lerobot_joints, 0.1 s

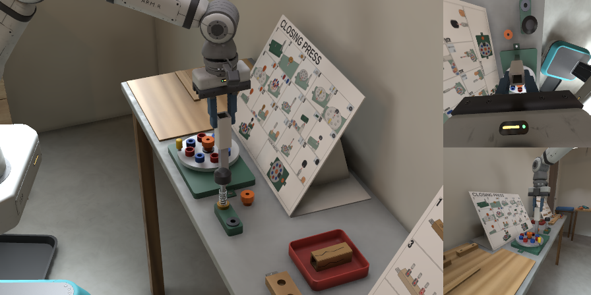R joints 6 28 81 0 70 -117, 643 -67 168, 1 0 -100, -93 -36 0, 29. Torso joints 383. Camera 666 -1383 991, -2 83 -56, 100 1 -2
{"j1.pos": 6.4, "j2.pos": 28.4, "j3.pos": 81.4, "j4.pos": -0.2, "j5.pos": 69.8, "j6.pos": -117.4, "grip.pos": 26, "t1.pos": 382.6}

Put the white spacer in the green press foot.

{"j1.pos": 6.4, "j2.pos": 28.6, "j3.pos": 81.9, "j4.pos": -0.2, "j5.pos": 69.1, "j6.pos": -117.4, "grip.pos": 0, "t1.pos": 382.6}
